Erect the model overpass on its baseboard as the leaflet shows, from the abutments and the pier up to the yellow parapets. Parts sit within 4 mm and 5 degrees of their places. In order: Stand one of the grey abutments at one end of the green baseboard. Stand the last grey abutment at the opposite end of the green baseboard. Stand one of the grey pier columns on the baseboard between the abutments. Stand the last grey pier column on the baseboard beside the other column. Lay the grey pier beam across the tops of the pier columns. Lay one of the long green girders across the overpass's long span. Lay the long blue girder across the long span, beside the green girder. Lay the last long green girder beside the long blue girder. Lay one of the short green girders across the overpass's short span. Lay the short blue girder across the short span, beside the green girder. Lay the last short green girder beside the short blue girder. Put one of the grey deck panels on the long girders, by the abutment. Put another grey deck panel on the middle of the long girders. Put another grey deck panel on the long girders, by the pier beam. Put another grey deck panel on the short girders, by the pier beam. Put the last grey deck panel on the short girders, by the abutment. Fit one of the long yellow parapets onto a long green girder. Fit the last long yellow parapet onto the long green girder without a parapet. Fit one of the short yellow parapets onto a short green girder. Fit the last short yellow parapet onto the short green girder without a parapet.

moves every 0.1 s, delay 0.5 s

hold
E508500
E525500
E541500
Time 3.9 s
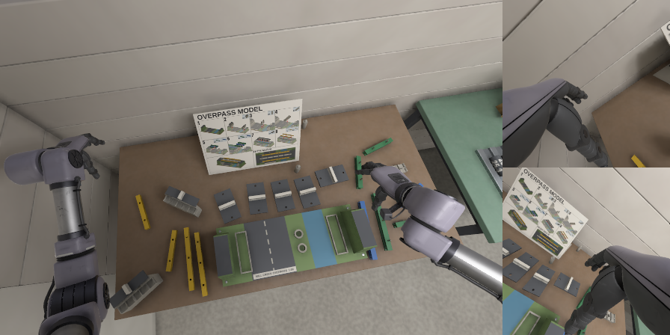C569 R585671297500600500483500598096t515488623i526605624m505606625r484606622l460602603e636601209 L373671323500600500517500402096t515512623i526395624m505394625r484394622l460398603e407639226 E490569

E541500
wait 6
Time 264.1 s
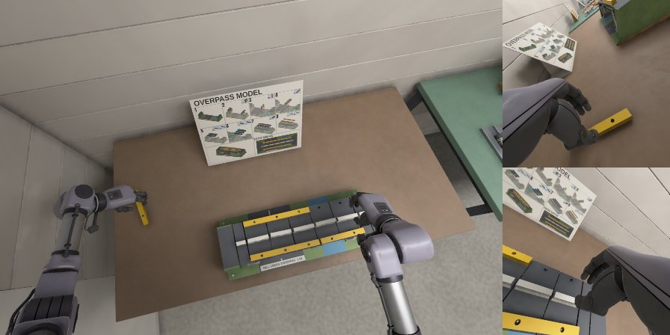C569 R585681285500600500498500600030t515524624i522569625m505570625r489540566l473538559e590642180 L392719296501600500414501449036t515479624i523428625m505427625r489460566l473463559e400636220 E500569

L501507499t500497500i500502500m500503500
L501514498500499500500t500496500i500504500m500504500
L501516499
L500513500t500497500i500504500m500504500
L500511500t500497500i500504500m500504500
L500509500i500504500m500504500
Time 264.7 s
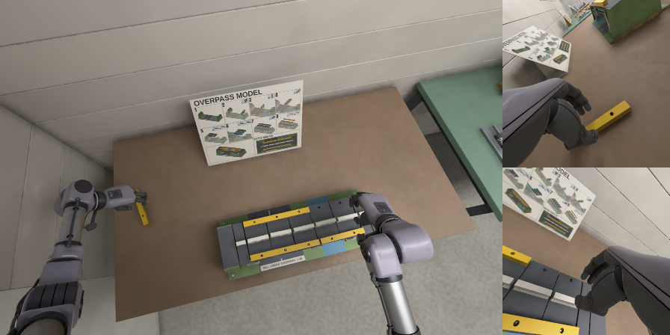C569 R585681285500600501498499600030t515524624i522569625m505570625r489540566l473538559e589642180 L390720296500600500412500453036t515479624i523428625m505427625r489460566l473463559e401636225 E500569

L499505500t500497500i500504500m500504500
Lt500497500i500504500m500504500
L500501500t500497500i500504500m500504500
Lt500497500i500504500m500504500
L500500500t500497500i500504500m500504500
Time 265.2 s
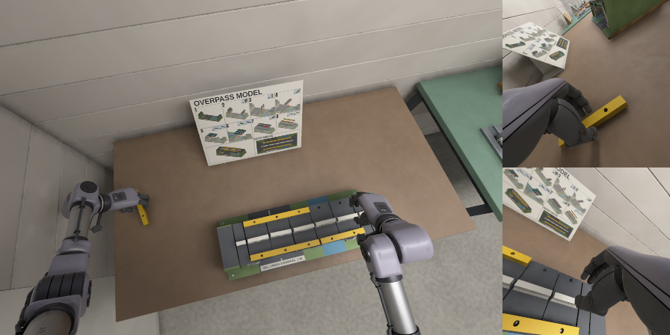C569 R585681285500600501498499600030t515524624i522569625m505570625r489540566l473538559e589642180 L391728296500600500412500452026t515474624i522433625m505433625r489460566l473463559e404636230 E500569

Lt500501500i500504500m500504500
L500499500t500496499i500501499m500501499
L500497500t501488497i500504498m500504498r500499498l500500498
L500491499500498500500t502479493i499507497m500506496r500500497
L502485499500494500500t502479493i499509497m500508496l500500497
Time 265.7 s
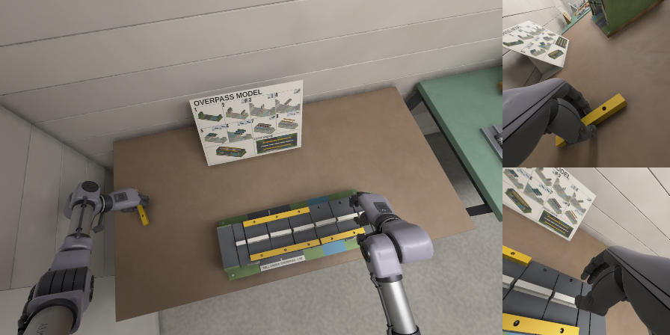C569 R585681285500600501498499600030t515524624i522569625m505570625r489540566l473538559e589642180 L391729296500600500412500452017t515470624i522439625m505439625r489460566l473463559e405636232 E500569

L507482498500489500500i499510497m500509496r500500497
L512481497500485500500i499511496r500500497l500500498
L515481495500483499500l500500498
L516481495501481499500r500500497l500500498
L516482495501481499500
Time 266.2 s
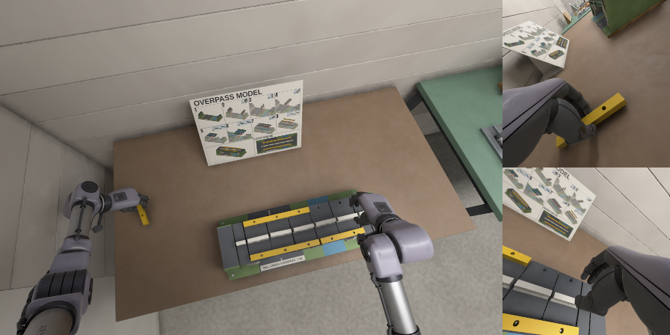C569 R585681285500600501498499600030t515524624i522569625m505570625r489540566l473538559e589642180 L391727296500600500413500452014t515468624i522440625m505440625r489460564l473463558e404637229 E500569

L516482495501482499500i499510497r500499497l500499498
L516481496500482500500
L516482496500482500500
L517482496501481499500r500499499l500499498
L516482495501482499500
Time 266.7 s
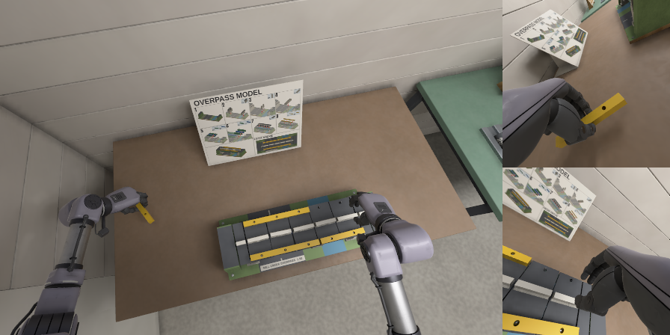C569 R585681285500600500498500600030t515524624i522569625m505570625r489540566l473538559e590642180 L397717294500600500429500430013t515468624i522440625m505440625r489460560l473463555e401638208 E500569

L516482496500482500500
L516482496500482500500
L517482496500482500500r500499499l500499500
L516483495500482500500
L517482496500481500500
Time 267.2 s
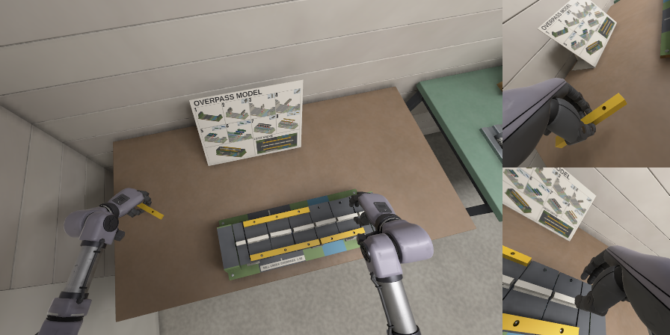C569 R585681285500600501498499600030t515524624i522569625m505570625r489540566l473538559e590642180 L405707292500600501457501410013t515468624i522440625m505440625r488459557l473462552e403639193 E500569

L517482496500481500500
L517484495500482500500
L517486495500483500500
L514494496500485501500
L508502498500489501500
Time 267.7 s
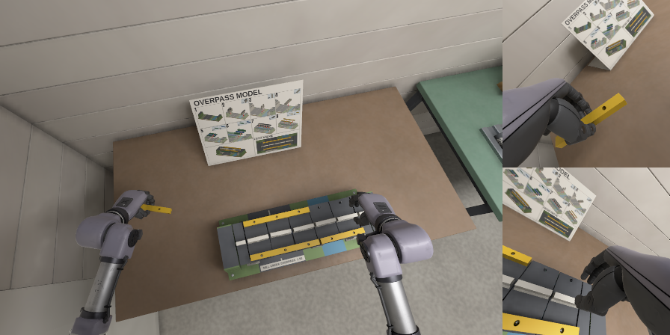C569 R585681285500600501498499600030t515524624i522569625m505570625r489540566l473538559e589642180 L414697289500600501489501401013t515468624i522440625m505440625r488457556l472460551e415643184 E500569

L504504499500494500500
L501502500
hold
hold
hold
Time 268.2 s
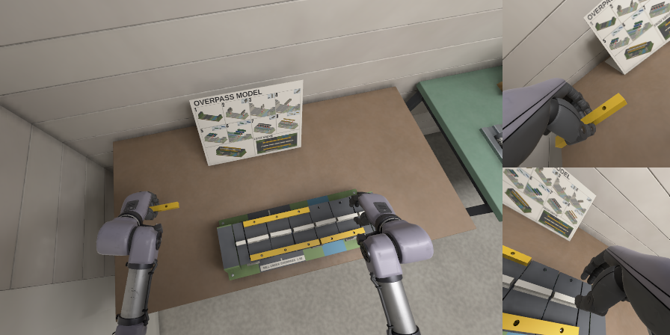C569 R585681285500600501498499600030t515524624i522569625m505570625r489540566l473538559e589642180 L423690287500600502522502402013t515468624i522440625m505440625r488457555l472460551e437648182 E500569

hold
hold
L499500500
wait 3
B500498500
B500493500
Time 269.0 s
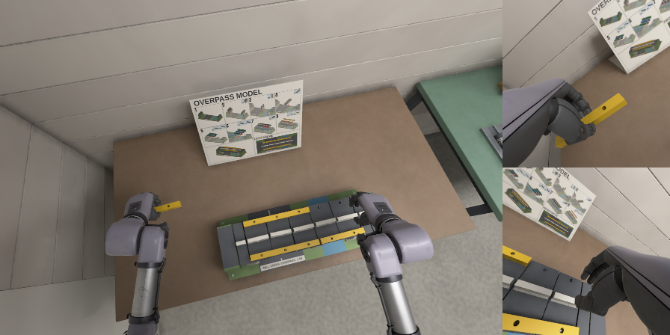C569 R585681285500600501498499600030t515524624i522569625m505570625r489540566l473538559e589642180 L424691287500600502527502404013t515468624i522440625m505440625r488457555l472460551e441649182 E500569

B500486500
B501478500
B501471499
B501464499
B502457499
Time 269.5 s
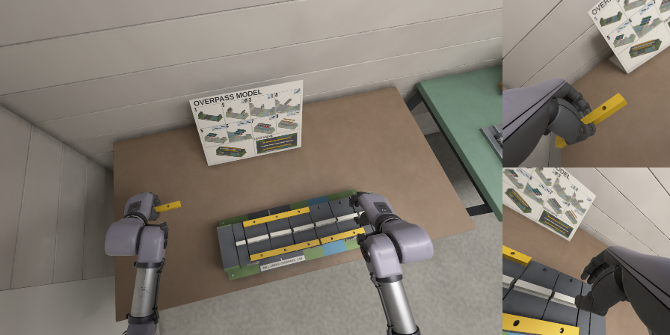C569 R585681285500600501498499600030t515524624i522569625m505570625r489540566l473538559e590642180 L423691287500600502527502404013t515468624i522440625m505440625r488457555l472460551e441648182 E500569

B502452499
B502446498
B502441498
B502437498
B503434499
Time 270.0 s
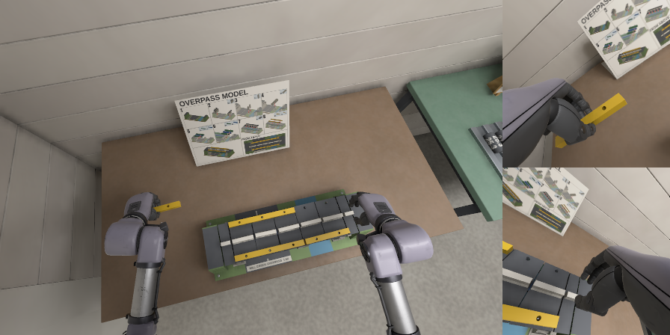C569 R585683283500600501499499600030t515524624i522569625m505570625r489540566l473538559e586643177 L423693286500600502526502403013t515468624i522440625m505440625r488457555l472460551e438650181 E500569

B503430499
B503428498
B502428498
B503427498
Li499511496 B503427498
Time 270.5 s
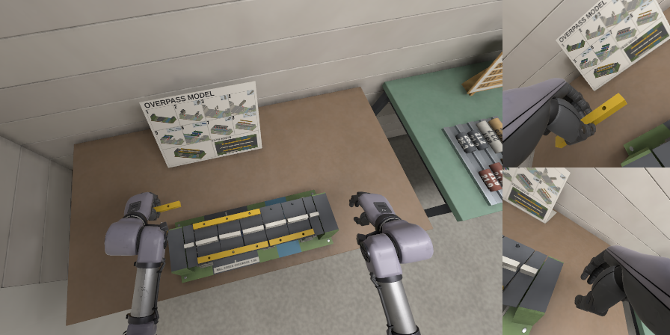C569 R586680283500600501499499600030t515524624i522569625m505570625r489540566l473538559e586641178 L425690287500600502526502403013t515468624i522440625m505440625r488457555l472460551e438648182 E500569

B503428498
B502430498
B502434498
B502439498
B502443499
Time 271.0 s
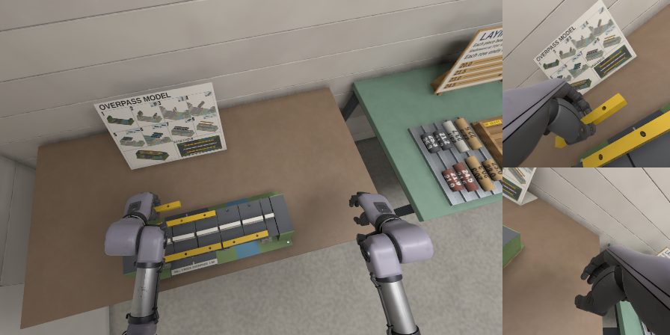C569 R585684284500600501499499600030t515524624i522569625m505570625r489540566l473538559e585645179 L424694288500600502526502403013t515468624i522440625m505440625r488457555l472460551e436652183 E500569

B502447499
B502451499
B502458499
B502465499
B501471499
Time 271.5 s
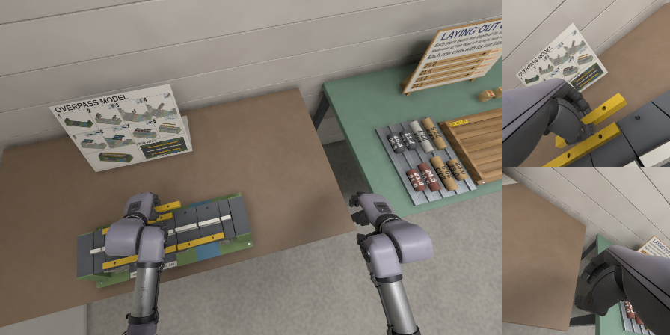C568 R582680286500600501499499600030t515524624i522569625m505570625r489540566l473538559e583640181 L421690289500600502526502404013t515468624i522440625m505440625r488457555l472460551e435647184 E500569

B501478499
B500486500
hold
hold
hold
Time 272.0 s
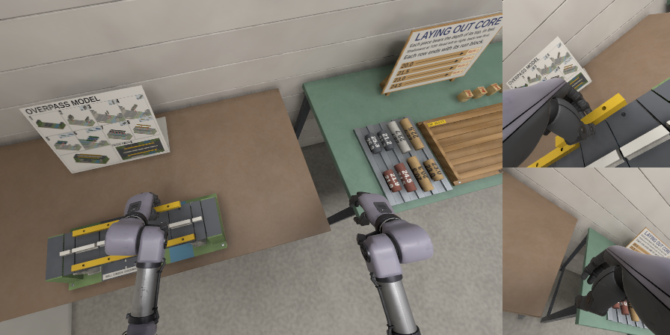C569 R583684284500600501499499600030t515524624i522569625m505570625r489540566l473538559e585645178 L422694287500600502526502403013t515468624i522440625m505440625r488457555l472460551e436652182 E500569

hold
hold
L498508501500501499500
L497516501500502499500
L497516501
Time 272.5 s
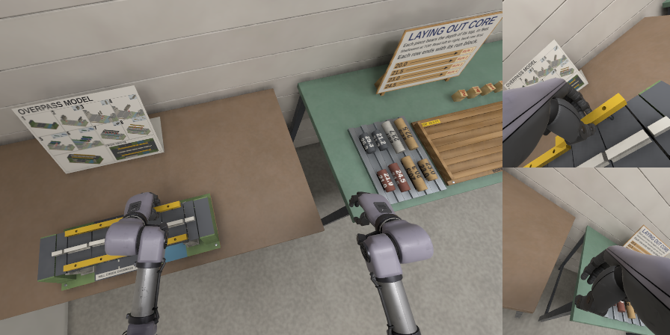C569 R583682283500600501500499600030t515524624i522569625m505570625r489540566l473538559e585643178 L421692288500600502525502403013t515468624i522440625m505440625r488457555l472460551e437650184 E500569

L499511500499501500500
L500509501
L500508501
L500508500
L500507500
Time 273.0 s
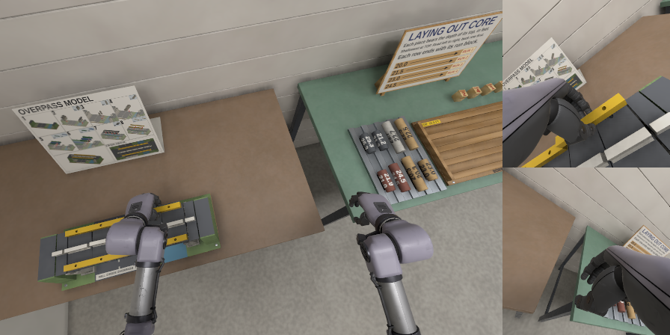C569 R583682283500600501500499600030t515524624i522569625m505570625r489540566l473538559e585643178 L421697289501600502523501403013t515468624i522440625m505440625r488457555l472460551e435650184 E500569

hold
L500501500
hold
hold
hold
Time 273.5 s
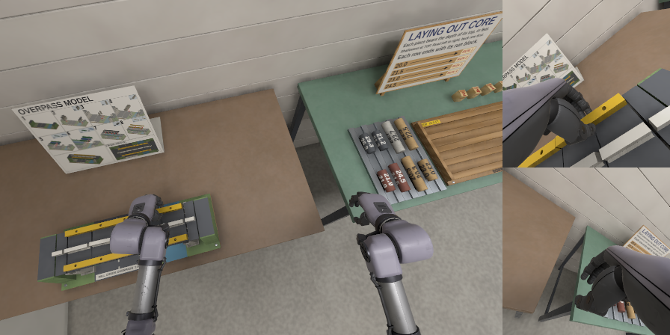C569 R583682283500600501500499600030t515524624i522569625m505570625r489540566l473538559e585643178 L420701289501600501522501403013t515468624i522440625m505440625r488457555l472460551e435650184 E500569

L500501500t501491497i500506498m500504498
L500502500t500501500i500501500m500501500
Li500499500m500499500
L500502499
Lt500500499i500498500m500498500
Lt500501500
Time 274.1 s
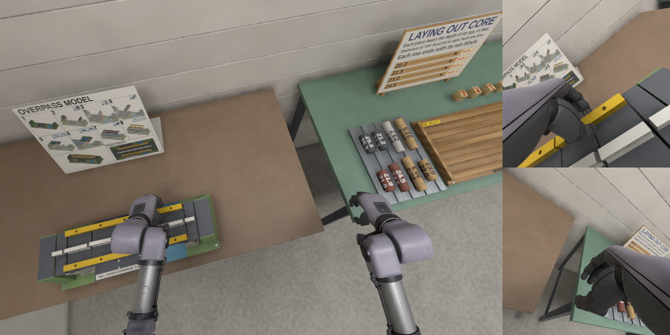C569 R583682283500600501500499600030t515524624i522569625m505570625r489540566l473538559e585643178 L420702289501600501522501403013t515468624i522440625m505440625r488457555l472460551e435650184 E500569

L500500500t500505500i501495500m500494500r500500501
L500497500t500510501i501490500m500491500r500502505l500501504
L500488500t500515500i501488500m500489500r500503506
L497478501500501500500t500508500r500503507l500501504
L489465505500504500500t500502500r500501506l500501504
L480456508500507500500i500499500l500501504
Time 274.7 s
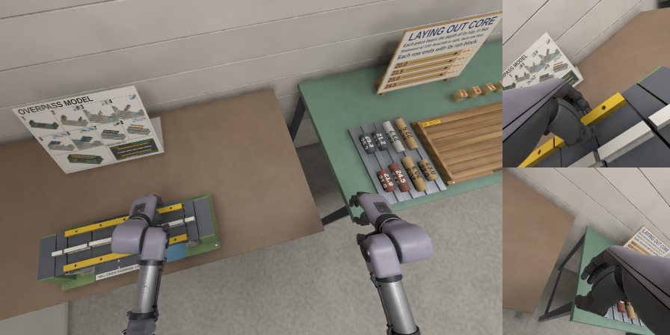C569 R583682283500600501500499600030t515524624i522569625m505570625r489540566l473538559e585643178 L420702289501600501523501403017t515470623i522438625m505438625r488457555l472460551e435650184 E500569

L474452510500509500500
L473451511500509500500
L473453511500508500500r500500501
L474456510500508500500
L479469508499507500500
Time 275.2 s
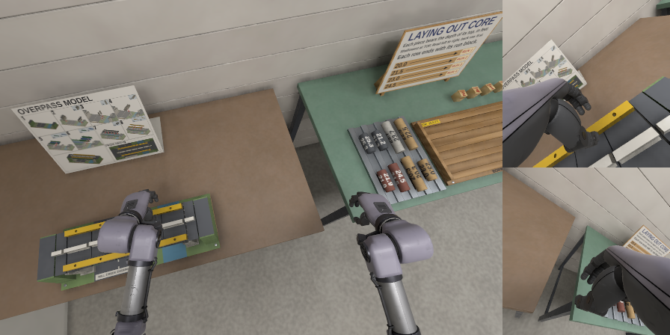C569 R583682283500600501500499600030t515524624i522569625m505570625r489540566l473538559e585643178 L417691290501600501519501402041t515482624i523426625m505426625r489460564l473462557e430649185 E500569

L483483507499506500500
L490493505
hold
hold
hold
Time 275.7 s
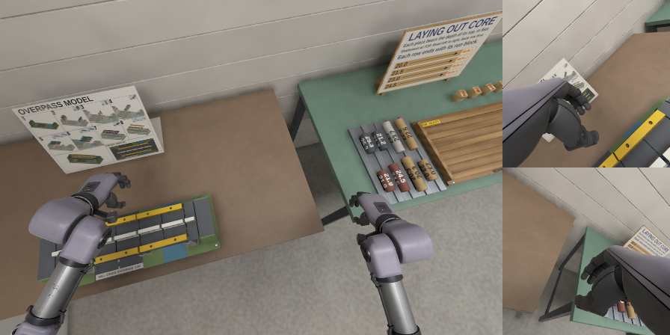C569 R582682283500600501500499600030t515524624i522569625m505570625r489540566l473538559e585643178 L403667295500600501503501400040t515481624i523426625m505426625r489460566l473462559e388631191 E500569

hold
hold
hold
hold
hold
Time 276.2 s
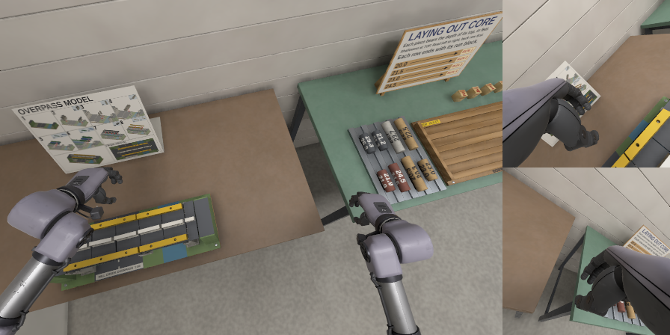C569 R583682283500600501500499600030t515524624i522569625m505570625r489540566l473538559e585643178 L400664297500600500499500400040t515481624i523426625m505426625r489460566l473462559e375618194 E500569

hold
hold
hold
hold
hold
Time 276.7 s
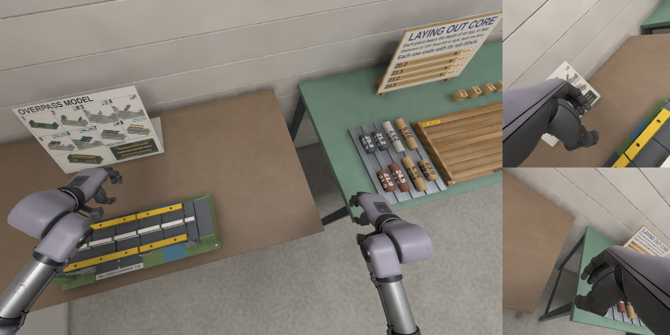C569 R583682283500600501500499600030t515524624i522569625m505570625r489540566l473538559e585643178 L400664297500600500499500400040t515481624i523426625m505426625r489460566l473462559e375618194 E500569

hold
hold
hold
hold
hold
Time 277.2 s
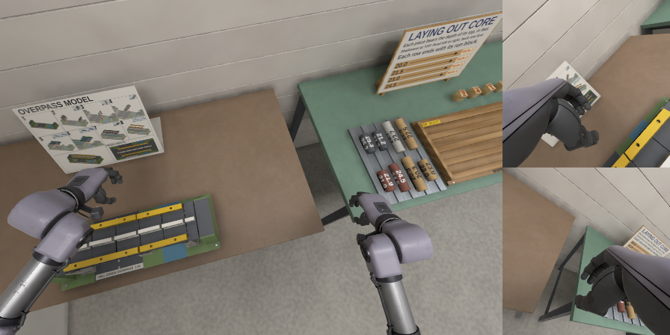C569 R583682283500600501500499600030t515524624i522569625m505570625r489540566l473538559e585643178 L400664297500600500499500400040t515481624i523426625m505426625r489460566l473462559e375618194 E500569

done
